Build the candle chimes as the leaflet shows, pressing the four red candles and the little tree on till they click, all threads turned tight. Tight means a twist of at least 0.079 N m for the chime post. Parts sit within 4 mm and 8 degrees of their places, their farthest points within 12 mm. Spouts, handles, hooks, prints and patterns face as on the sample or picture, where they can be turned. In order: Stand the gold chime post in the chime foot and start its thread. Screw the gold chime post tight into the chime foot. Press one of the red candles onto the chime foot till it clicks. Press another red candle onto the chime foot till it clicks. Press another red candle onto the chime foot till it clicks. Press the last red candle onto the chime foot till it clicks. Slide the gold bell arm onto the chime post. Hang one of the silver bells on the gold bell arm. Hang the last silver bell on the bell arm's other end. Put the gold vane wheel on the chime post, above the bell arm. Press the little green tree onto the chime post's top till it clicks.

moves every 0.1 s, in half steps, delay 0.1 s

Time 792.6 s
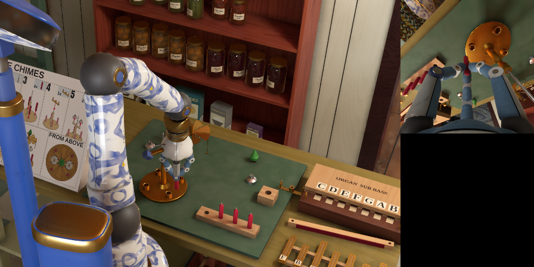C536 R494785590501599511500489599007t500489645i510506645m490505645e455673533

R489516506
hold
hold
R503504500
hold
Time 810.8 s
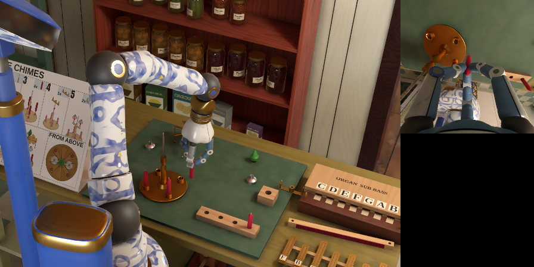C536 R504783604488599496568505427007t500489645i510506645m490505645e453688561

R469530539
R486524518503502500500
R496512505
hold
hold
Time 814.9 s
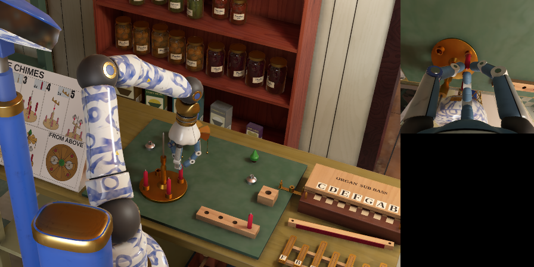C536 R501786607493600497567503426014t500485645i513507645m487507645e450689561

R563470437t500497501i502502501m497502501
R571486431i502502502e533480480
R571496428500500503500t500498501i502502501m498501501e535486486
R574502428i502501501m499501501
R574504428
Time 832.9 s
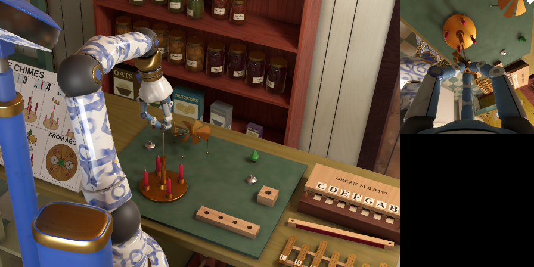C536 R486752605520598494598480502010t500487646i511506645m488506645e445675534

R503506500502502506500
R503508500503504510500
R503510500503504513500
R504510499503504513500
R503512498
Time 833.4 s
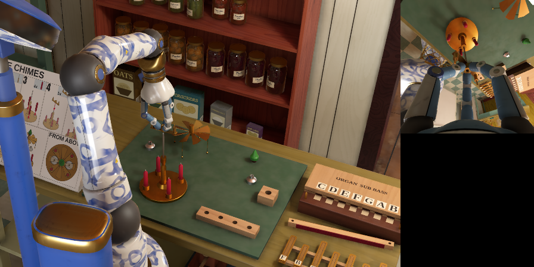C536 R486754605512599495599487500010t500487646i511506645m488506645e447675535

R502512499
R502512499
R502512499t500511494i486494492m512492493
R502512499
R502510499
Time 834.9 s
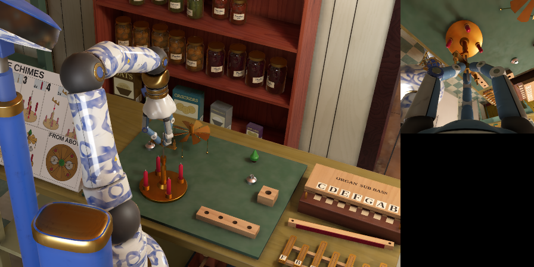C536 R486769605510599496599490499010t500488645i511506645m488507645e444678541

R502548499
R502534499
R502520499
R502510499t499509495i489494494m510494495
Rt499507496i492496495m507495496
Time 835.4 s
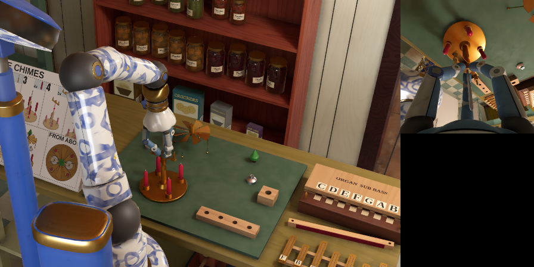C536 R486777605510599496599490499010t500488645i511506645m488507645e443680544

hold
hold
Rt500504498i495498498m504498498
R502500499t500500501i500500501m501500500
Rt500499500i501500500m499500500
R500500500t500499500i501500500m499501500
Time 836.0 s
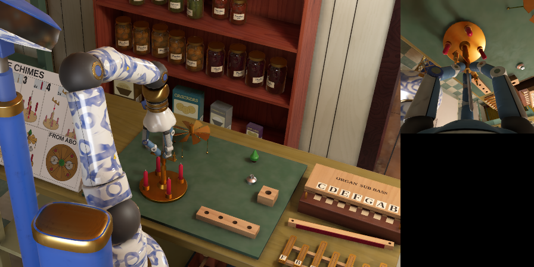C536 R486776605510599496599489499013t500486646i512507646m487507646e443680544

Rt500498499i501501499m498501499
R502498499t500497500i502501500m498501500
R502486499t500497500i503502500m497502500
R502468499t500497500i503502500
R502442499501502502500t500497501i503502501m498502501
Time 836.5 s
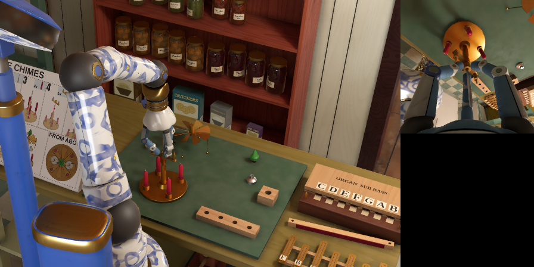C536 R486774605510599496599489499019t500483646i515509646m484509646e444679542

R503420500501504502500t500497501
R504414512500508503500i502501501m499501501e508490481
R503422530500510503500e497504510
R495462562500512503500t500499500m499500500
R487506585501512504500
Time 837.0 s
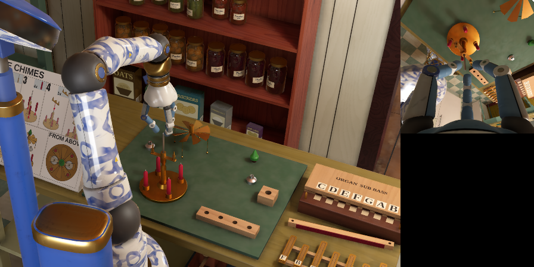C536 R487754609508600497599491493025t500480647i518510647m482510647e445679542

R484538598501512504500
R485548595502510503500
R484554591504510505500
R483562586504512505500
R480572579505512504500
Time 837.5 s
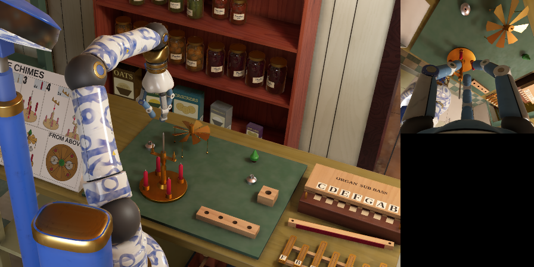C536 R482763634505600496598494483026t500479647i518510647m482510646e443695565

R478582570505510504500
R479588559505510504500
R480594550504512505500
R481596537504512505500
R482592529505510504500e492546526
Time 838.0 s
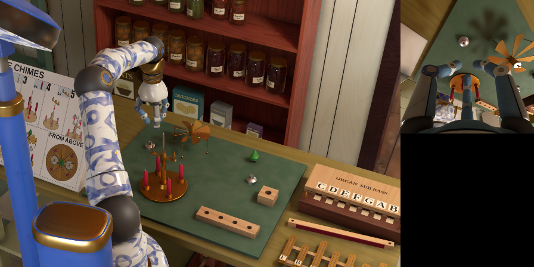C536 R476785650502600498596497472026t500479647i518510647m482510646e444711578

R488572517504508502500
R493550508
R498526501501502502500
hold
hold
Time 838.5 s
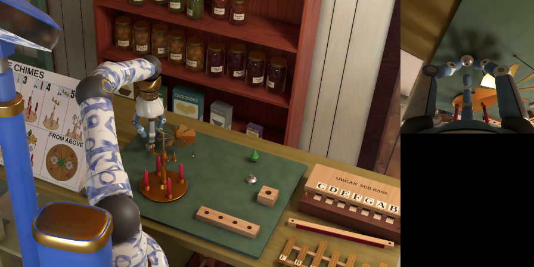C536 R474799654501600499595499468026t500479647i518510647m482510646e443717581

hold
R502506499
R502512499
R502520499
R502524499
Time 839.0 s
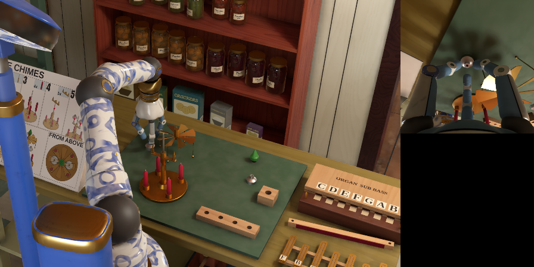C536 R474801654501600499595499468026t500479647i518510647m482510646e443717582

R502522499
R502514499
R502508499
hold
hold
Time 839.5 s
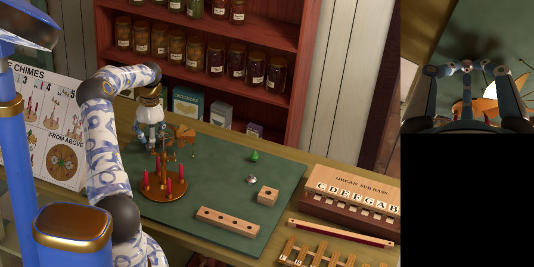C536 R474804654501600499595499468026t500479647i518510647m482510646e443719583

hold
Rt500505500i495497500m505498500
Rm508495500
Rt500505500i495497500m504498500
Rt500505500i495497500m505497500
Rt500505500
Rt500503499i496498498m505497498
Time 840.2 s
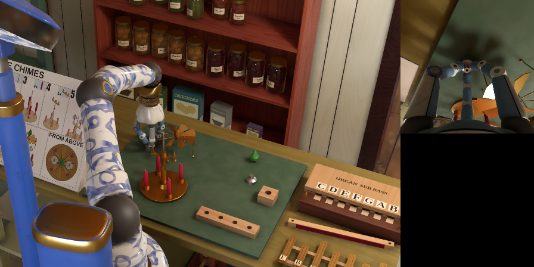C536 R474804654501600499595499468012t500486647i512507647m488507647e443719582

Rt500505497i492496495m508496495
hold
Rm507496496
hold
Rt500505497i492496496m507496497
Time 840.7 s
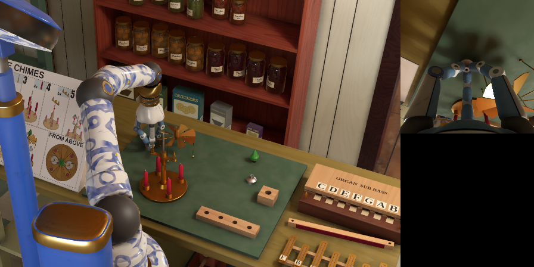C536 R474804654501600499595499468009t500486646i511506646m490506646e443719582

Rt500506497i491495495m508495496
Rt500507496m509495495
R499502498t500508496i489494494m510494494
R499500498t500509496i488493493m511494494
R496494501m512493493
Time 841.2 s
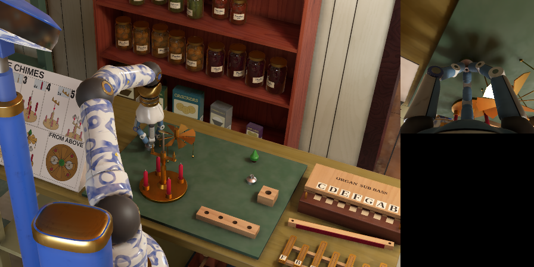C536 R474804654501600499595499468008t500487646i510505645m490505645e443719582

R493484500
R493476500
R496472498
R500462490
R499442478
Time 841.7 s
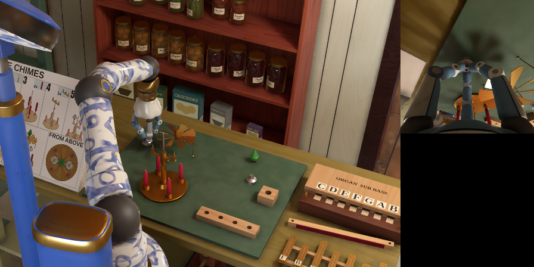C536 R472797654501600500595499468008t500487646i509505645m490505645e442715580

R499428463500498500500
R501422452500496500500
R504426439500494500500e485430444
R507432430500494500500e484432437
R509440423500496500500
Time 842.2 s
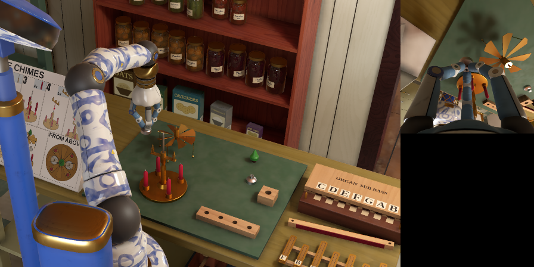C536 R472777640500600501596500471008t500487646i509505645m490505645e439698567

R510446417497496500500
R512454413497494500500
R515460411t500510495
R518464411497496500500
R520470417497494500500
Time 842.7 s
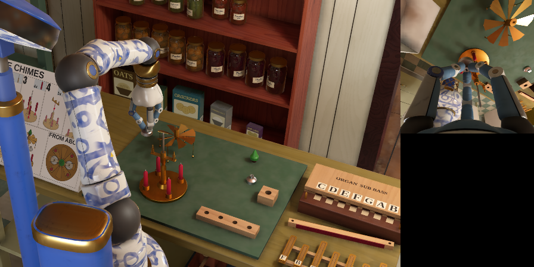C536 R475765618500600501597500475008t500487646i510505645m490505645e441682546

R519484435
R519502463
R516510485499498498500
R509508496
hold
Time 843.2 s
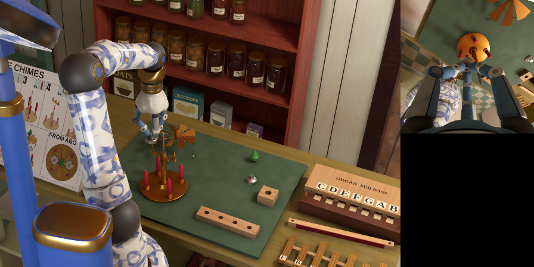C536 R479763608501600500597500478008t500487646i510505645m490505645e444677538

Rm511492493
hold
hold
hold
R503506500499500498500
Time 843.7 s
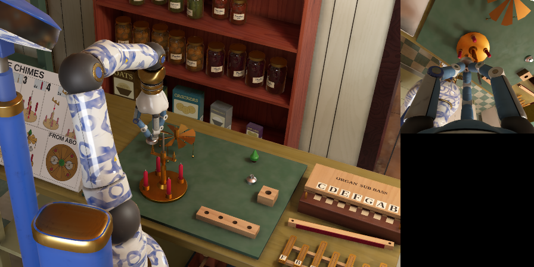C536 R479763608501600500597499478008t500487646i509505645m490505645e444677539

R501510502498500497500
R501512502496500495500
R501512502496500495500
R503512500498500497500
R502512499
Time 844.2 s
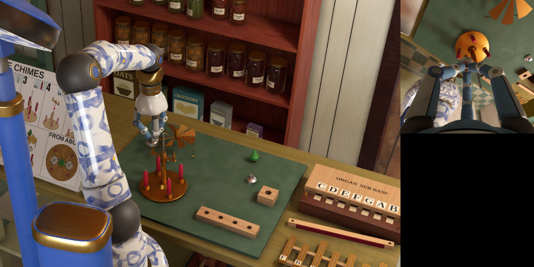C536 R479766609504600497597495478008t500487646i509505645m490505645e442679541

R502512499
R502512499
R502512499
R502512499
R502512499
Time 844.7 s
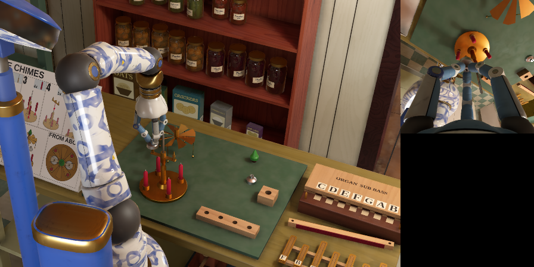C536 R479769609504600497597495478008t500487646i509505645m490505645e442679542

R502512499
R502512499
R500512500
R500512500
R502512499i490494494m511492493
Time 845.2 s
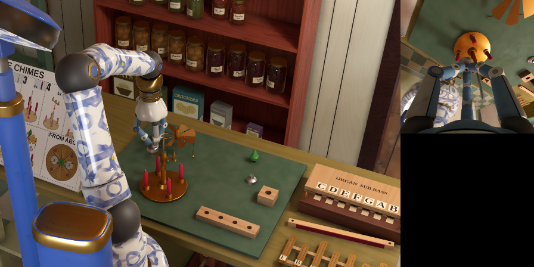C536 R479771609504600497597495478008t500487646i509505645m490505645e441680543

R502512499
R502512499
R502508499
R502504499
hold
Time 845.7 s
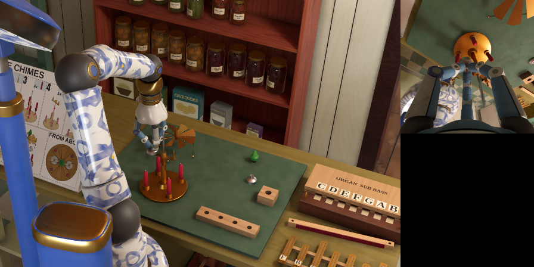C536 R479773609504600497597495478008t500487646i509505645m490505645e441680544

hold
Rt500505498i495497498m506496497
R502500499t500499500i499500500m501500500
Ri501500500m499500500
R502500499t500499500i501501500m499501500
Rt500498499i502501499m498501499e495500496
R502498499t500497499i502501499m498501499
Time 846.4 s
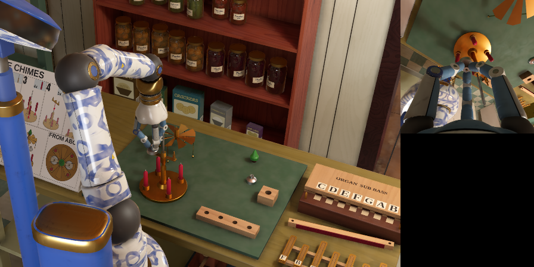C536 R479773609504600497597495478012t500485646i511506646m488506646e440681544

R500486500500494500500t500496500i503502500m497502500
R502466499500488500500t500498501i504503501m496502501
R503440498500478500500t500499501i504503501m497502501
R507420500500470500500m497502501
R524414499500466500500t500499500
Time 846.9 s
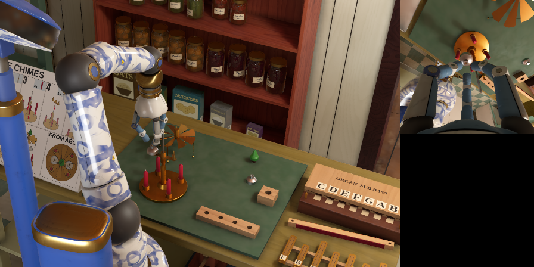C536 R479763609505600498599495489021t500481647i515509646m484508646e444677538

R544420499501464502500
R571438501500464503500i501500500
R590460502498464501500
R599484505500464500500
R604498504500464500500
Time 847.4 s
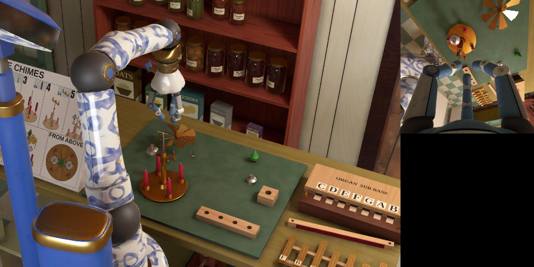C536 R495746609504600499597497522023t500480646i517510646m483509646e453676540

R604510504500464500500
R602518505500462500500
R602526505501462502500
R599532505501464502500
R595542505500464500500
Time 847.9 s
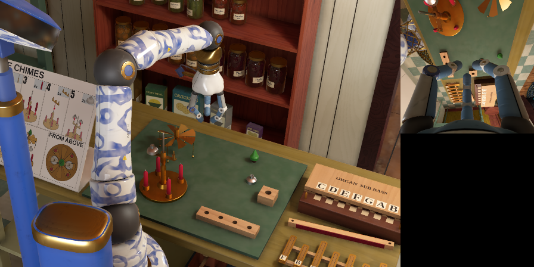C536 R522750610502600500584498554023t500480646i517510646m483509646e466682553

R589552505502464499500e551534544
R582562505502464499500
R575572506500464500500
R562582505500462500500
R552590505502462499500
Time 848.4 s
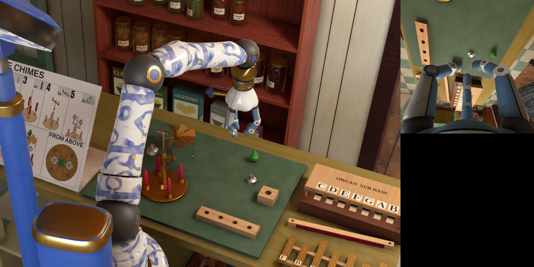C536 R544765612501600500562500578023t500480646i517510646m483509646e480693564

R540594507502464499500
R532598506500464500500
R522598506500464500500
R512592503500468500500
R504572502500476500500
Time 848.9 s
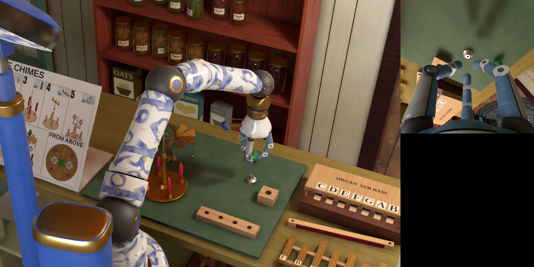C536 R553790613500600499532501595023t500480646i517510646m483509646e490703570

R503548500502484499500e504514509
R503524500502492499500
R500508500
hold
hold
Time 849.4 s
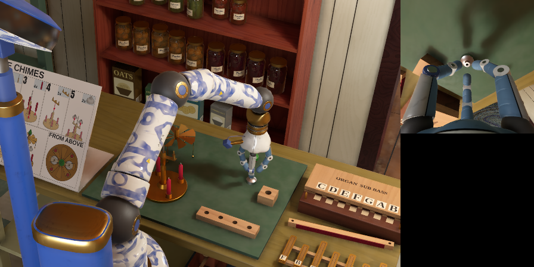C536 R554799614501600500522500597023t500480646i517510646m483509646e491706572

R502506499
R502512499
R500520497
R500524497
R502522499
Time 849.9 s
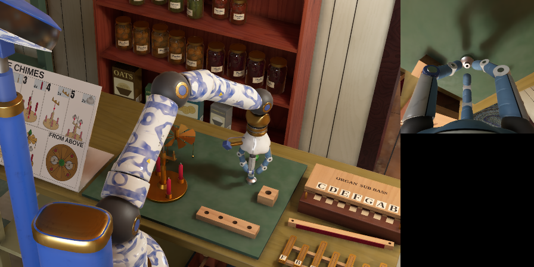C536 R554801613501600500523500597023t500480646i517510646m483509646e491707573

R502516499
hold
hold
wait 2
Rt500503500i498499500m502499500
Rt500505500i496498500m504498500
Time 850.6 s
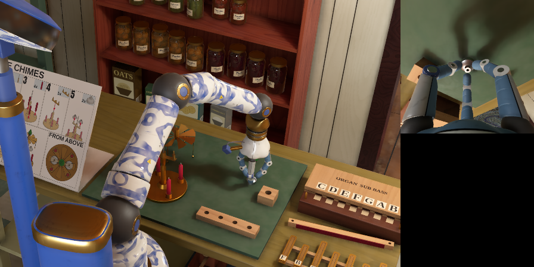C536 R554804613501600500523500597023t500480646i517510646m483509646e492708573

Rm504498500
Rt500505500i496498500m504498500
Rt500504500i496498500m504498500
Rt500501499i499499499m502499499
Rt500505498i494496497m507496497
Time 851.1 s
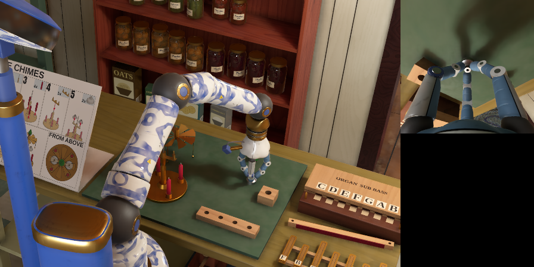C536 R554804613501600500523500597011t500487647i512507647m488507647e492708573

Rt500508496i489494494m511494494
Rt500510495i486493492m513493492
Ri487493493
Rm512494493
hold
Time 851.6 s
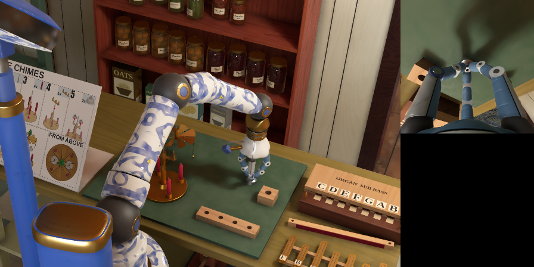C536 R554804613501600500523500597008t500489646i511506646m490505645e492708573

hold
R500488500500492500500
R497472500500486500500
R486450498500478500500
R473436498500470500500
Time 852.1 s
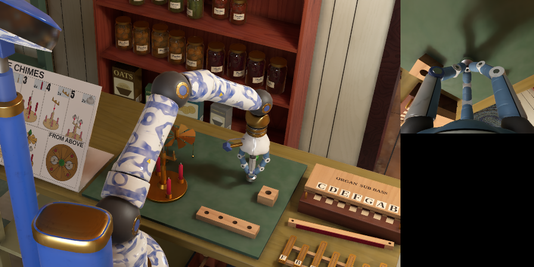C536 R552798614501600500513500599007t500489646i511506646m490505645e490704571

R461430495498466501500
R456432491498464501500
R447438490500464500500
R441444485500466500500
R435450484498464501500e456450458
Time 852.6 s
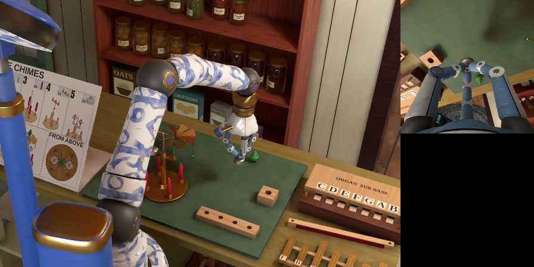C536 R539780612501600500481500598007t500489646i511506646m490505645e481691561

R432456484498464501500e457456457
R428460482498466501500
R429464479498466501500
R426468479498464501500
R424470480500464503500
